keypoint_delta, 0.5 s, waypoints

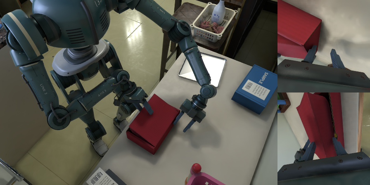R -2 915 547, 50 79 -36, -64 62 45, 54. L 158 969 494, -56 71 -43, 79 28 -55, 46. Base. Camera 1734, -3 81 58, 100 4 0

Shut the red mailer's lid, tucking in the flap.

R519471485443565541429514550 L500501500503501498496498503
